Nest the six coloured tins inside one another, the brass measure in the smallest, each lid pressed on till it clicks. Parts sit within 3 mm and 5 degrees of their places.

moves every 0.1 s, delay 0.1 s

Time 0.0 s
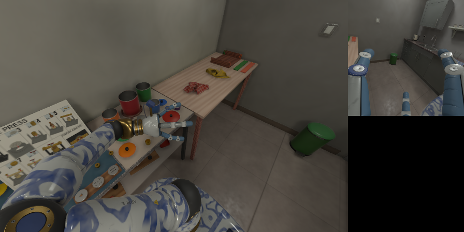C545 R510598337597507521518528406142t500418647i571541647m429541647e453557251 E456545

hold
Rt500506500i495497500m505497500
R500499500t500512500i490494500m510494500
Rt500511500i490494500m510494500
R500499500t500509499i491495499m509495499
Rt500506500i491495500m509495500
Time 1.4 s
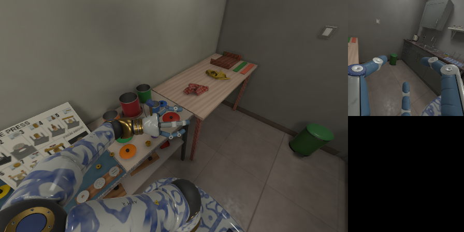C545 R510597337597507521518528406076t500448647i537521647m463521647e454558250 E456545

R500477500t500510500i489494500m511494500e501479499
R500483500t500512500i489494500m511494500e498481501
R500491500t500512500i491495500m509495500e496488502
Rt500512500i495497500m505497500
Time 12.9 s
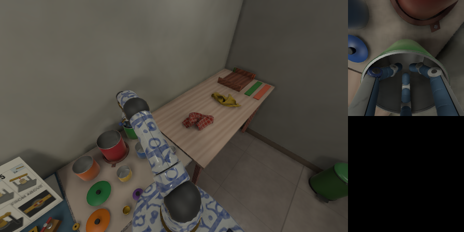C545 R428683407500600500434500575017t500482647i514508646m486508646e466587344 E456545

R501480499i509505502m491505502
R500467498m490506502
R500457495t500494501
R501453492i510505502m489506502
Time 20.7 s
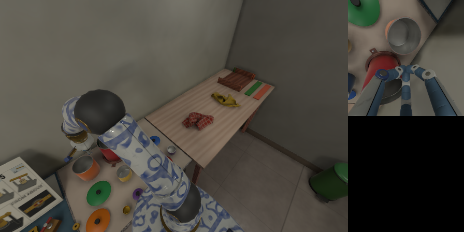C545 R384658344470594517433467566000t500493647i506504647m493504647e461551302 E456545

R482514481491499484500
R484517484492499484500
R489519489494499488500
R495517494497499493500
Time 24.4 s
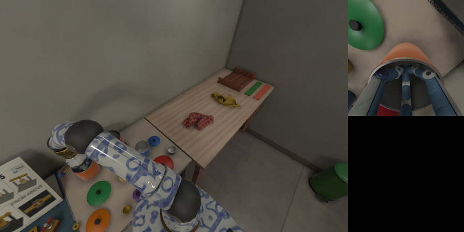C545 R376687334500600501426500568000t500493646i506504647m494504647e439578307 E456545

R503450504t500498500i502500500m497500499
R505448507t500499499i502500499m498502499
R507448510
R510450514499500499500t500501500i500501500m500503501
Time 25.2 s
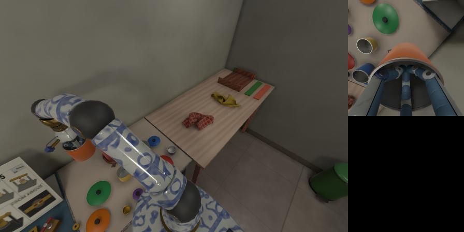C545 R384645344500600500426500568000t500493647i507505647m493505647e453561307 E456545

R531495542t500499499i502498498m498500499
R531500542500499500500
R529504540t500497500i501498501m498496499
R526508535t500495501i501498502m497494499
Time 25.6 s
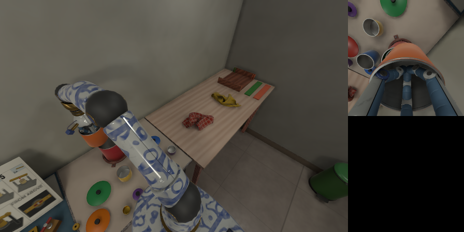C545 R398642362500600500425500566000t500494646i506505646m495506647e460559314 E456545

R517511523t500494501i502498502m496494499
R508511511i501499501m496496499
R503506503t500498500i501501500m496500500
Rt500501500i501503499m497505501
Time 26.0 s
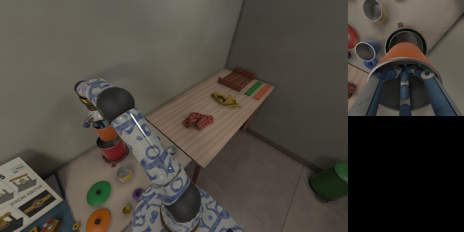C545 R405646373500600500425500566001t500490647i507502648m493500646e462561320 E456545

hold
hold
Rt500502499m500504500
Rt500502499i502500499m500505501
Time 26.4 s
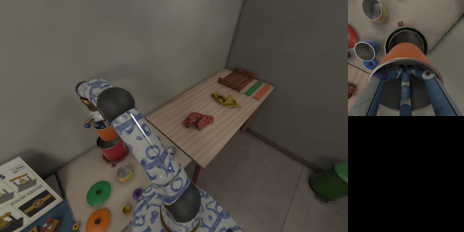C545 R406647373500600500425500566000t500492647i506504647m493503646e462561320 E456545

Rt500502499i503499499m499505501
Rt500501499m498504501
Rt500499499i503498499m497501500
R499500496t500498499i503497499m496499500
R498501491
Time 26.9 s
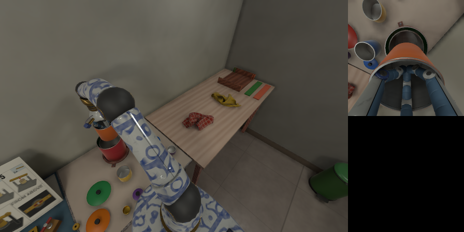C545 R406647373500600500425500566000t500494646i507504646m494506647e462561320 E456545

R498501489t500498501i501500501m498498500
R498502490t500497502i501502502m497499500
R498503492i501503502m496499500
R499503494i501503500m496500499
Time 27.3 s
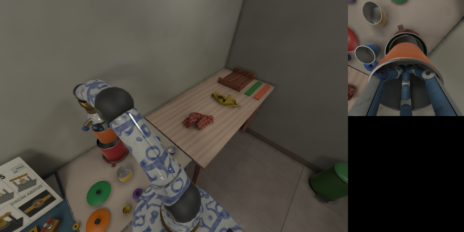C545 R405648369500600500425500566000t500491647i507504647m493503647e462559318 E456545

R500507497t500501499m496501499
R500513499t500502498i502501498m497503499
R500521500
R500529500i503497500m500502502
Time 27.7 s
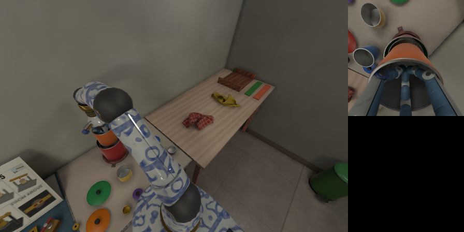C545 R404651368500600500425500566000t500492647i505506647m493503646e461560318 E456545

R500537500t500498500i505496500m499503503
R500543500i506495500m498504503
R501544500t500498500i506496500
R501541499t500499499i505499500m498502500
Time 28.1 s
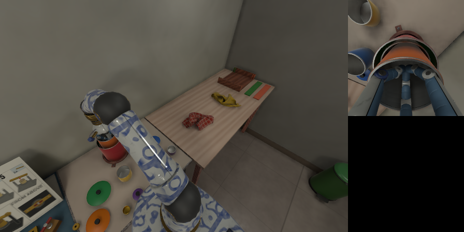C545 R404669368500600500425500566000t500491647i507502646m493505648e457566321 E456545

R501533499500500500500t500500499i505502501m498501499
R500525500
R500515500t500501500i499504501m498500499
R500507500i499506501m497500499
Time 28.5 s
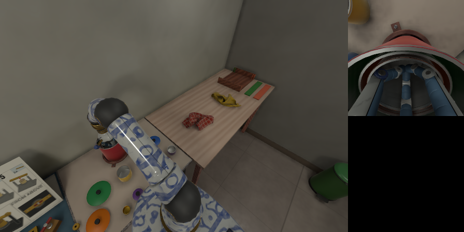C545 R404685368500600500425500566000t500492646i507501646m495504647e453574325 E456545

R501503500i498507501m496500499
R500500500i499506500m495499499
Ri500503500
Rt500498500i502499499
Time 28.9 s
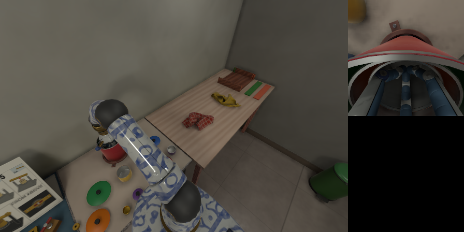C545 R404687368500600500425500566000t500493646i505507647m493504646e453575325 E456545

Rt500502500i499494499m502500500
Rm503499501
Rt500502500i500496500m502499501
Rt500511494i486490491m513492492
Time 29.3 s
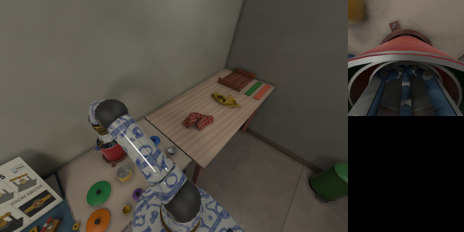C545 R404687368500600500425500566000t500493648i506505648m493504648e453575325 E456545

Rt500521487i474484480m525486480
R500494500t500528480i467480469m532482470
R500486500t500527481m531482471
R501474500
R501464500i469481471
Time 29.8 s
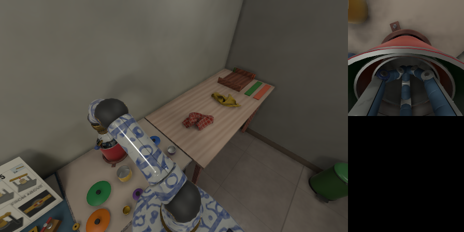C545 R404684368500600500425500566000t500495646i504504647m494503646e453573325 E456545

R500460500t500524484i471482474m528484475
R500461500t500517489i478486482m521489483
R500471500t500511493i486491489m514493490
R500482500t500504497i494496496m505498496
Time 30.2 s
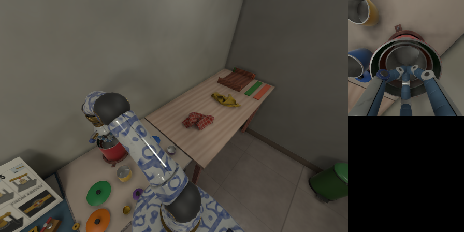C545 R404667368500600500425500566000t500495646i504504647m494503646e458565321 E456545

R500492500t500502498i497497497m503499498
R500498500
Ri496497497m503498498
hold
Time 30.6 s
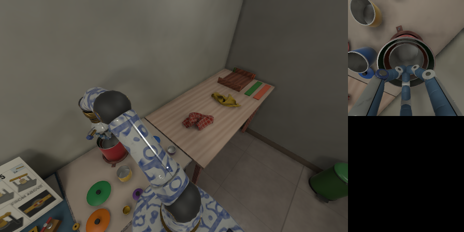C545 R404662368500600500425500566000t500493646i506505647m493504646e459563320 E456545

Ri496497498
Rm504498498
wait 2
R500503500
R500506500
R499509500
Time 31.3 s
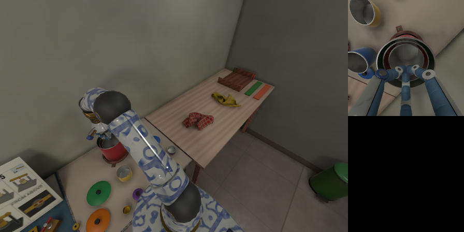C545 R404663368500600500425500566000t500493646i506505647m492504646e459563320 E456545

R499511501
R500515501
R500520500
R500526500
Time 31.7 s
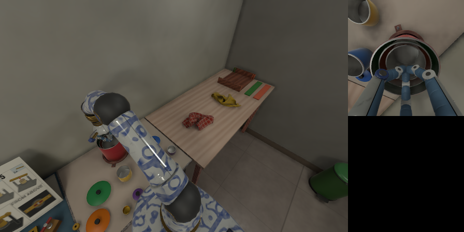C545 R404669368500600500425500566000t500493646i506505647m492504646e457566321 E456545

R500531500
R501531500
R501527500
R501519500m505498498
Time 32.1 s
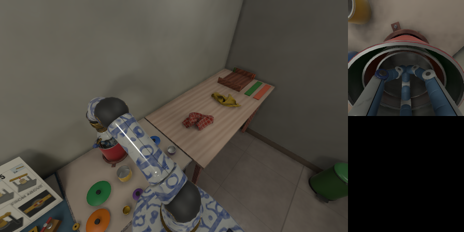C545 R404681368500600500425500566000t500493646i506505647m492504646e454572324 E456545

R500511500
R500508499t500508496i490494494m509495495
Rt500517490i479487484m521488485
R500500500t500526482i469481471m531483472
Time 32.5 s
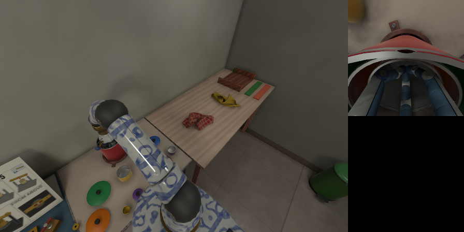C545 R404687368500600500425500566000t500494646i505504647m493504646e453575325 E456545

Rt500521487i475484479m525486480
Ri475484479m525486480
Rt500523485i472482475m528484476
Rt500497501i503500500m499501501
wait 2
Ri502499499
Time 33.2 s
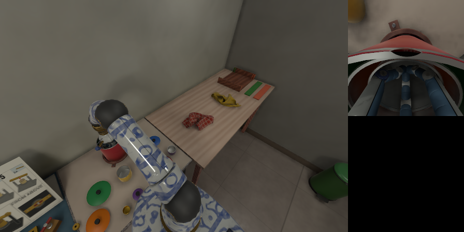C545 R404687368500600500425500566000t500492647i506504646m493504647e453575326 E456545

Rt500498500i503498500m501500499
Rm501500498
Ri504498500
Ri504499500m500501498
Rm499502498
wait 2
R500498500t500500499i500501500m497502502
R500497500i501502500m496503503
R501498499m495504503
R501499497t500499500i502502500m496504502
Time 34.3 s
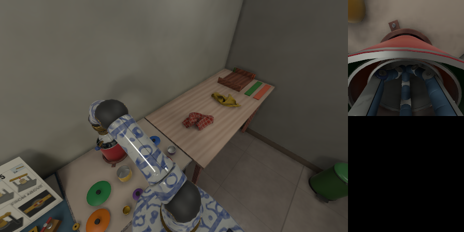C545 R404687368500600500425500566000t500492646i507504647m493504647e453575325 E456545

Rm497504501
R500500499t500498501i503502500m498504499
R500501500
hold
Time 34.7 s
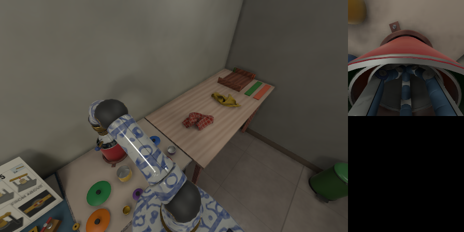C545 R404687367500600500425500566000t500493646i506505646m493505647e453575325 E456545

Rt500498500i502498500m499499499
Rm499498499
Rt500503500i499498500m502498500
Rt500505498i495496497m506497497
Rt500515491i482489487m519489487
Rt500524483i471483475m530483474
R500499500t500526482i469482472m532482471
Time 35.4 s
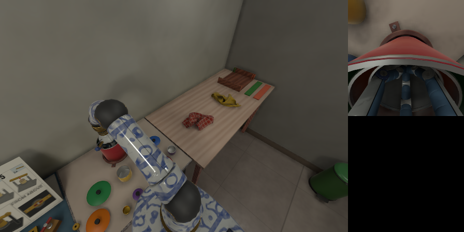C545 R404687367500600500425500566000t500494646i506504646m494504647e453575325 E456545

R501493500t500525483
R501486500m531482472
R500474500
R500464500
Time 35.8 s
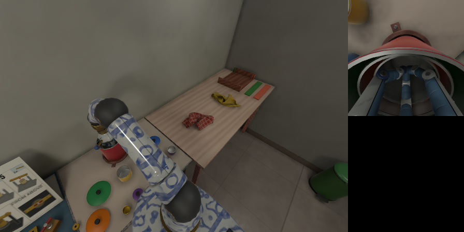C545 R404682367500600500425500566000t500495646i505504646m495504646e453573324 E456545

R500460500t500519487i476485480m525485479
R500461500t500513492i483490488m518490487
R500470500t500506496i491495494m510495493
R500482500t500501499i498498498m503498498
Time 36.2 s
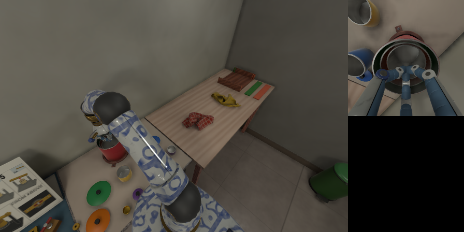C545 R404665367500600500425500566000t500494646i505504646m494504647e458565321 E456545

R500492500t500501499
R500498500
hold
hold
hold
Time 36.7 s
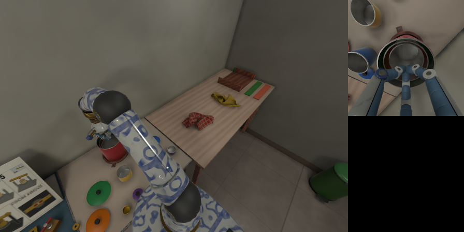C545 R404662367500600500425500566000t500492646i507504646m493504647e459563320 E456545

E508502
E531508
E563517
E595525
E618531
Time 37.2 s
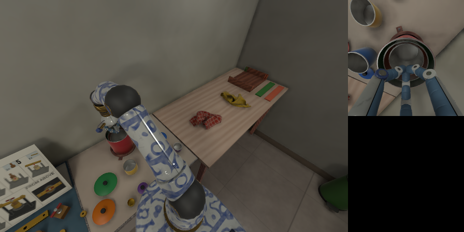C547 R421662378500600500433500574000t500492646i507504646m493504647e469562324 E463547

E627534
E620532
E597526
Ri496498498 E562516
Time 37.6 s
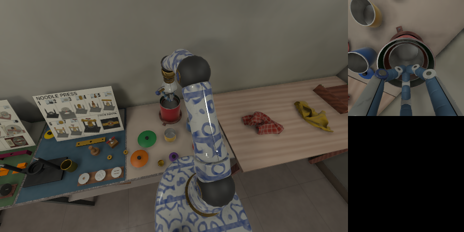C555 R506659400500600500479500598000t500492646i507504646m493504647e521560329 E493555

hold
hold
hold
Rt500503498
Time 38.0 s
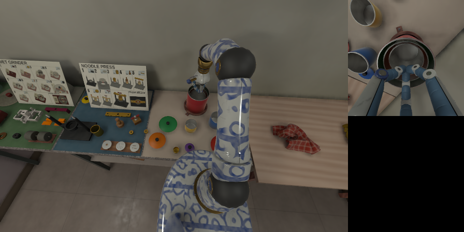C558 R541658395500600500501500600000t500493646i507504646m493504647e541559323 E505558

hold
hold
R500492498501500500500t500503499
R501484495502501500500t500499499i500500499m500500498
R503482483506505500500t500489501i509505501m491505500
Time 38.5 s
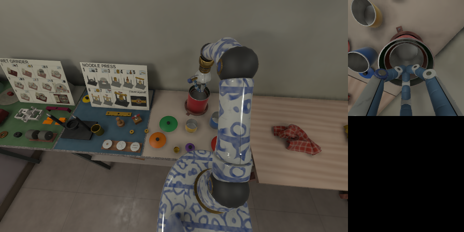C558 R542656395500600501501499600000t500492646i507504646m493504647e542558322 E505558

R505485471511509500500t500483500i516510500m484509500
R506490465514510500500t500482501i516509501m484509501
R506496464514511501500t500489500
R506499466514511502500m495503500
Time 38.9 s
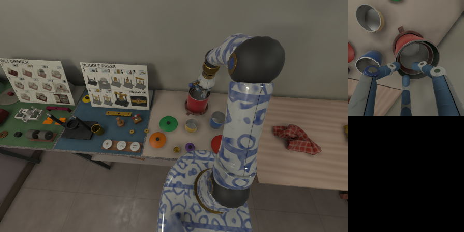C558 R544650383501598519514481597033t500475646i521513647m479512647e541544307 E505558

R506500466514510502500t500499500
R506501464513510502500t500501500i500499500
R506502464512509502500t500501500
R505501471509507502500m501500500
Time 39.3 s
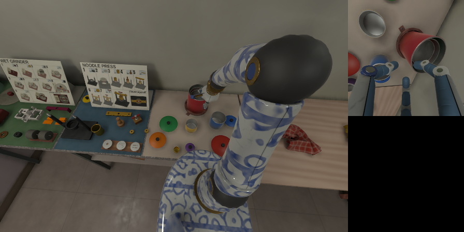C558 R547650368503592539530462588039t500473646i524514647m476514646e541534289 E505558

R504501480505504502500
R502501490
hold
hold
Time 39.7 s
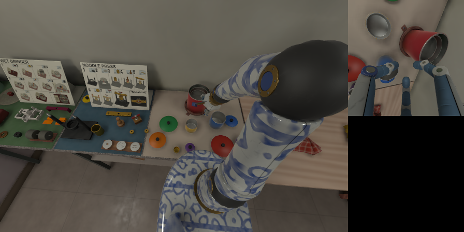C558 R548650360503589546535456583037t500473646i523513647m477514646e542531281 E505558

hold
hold
B497503500
B492507500
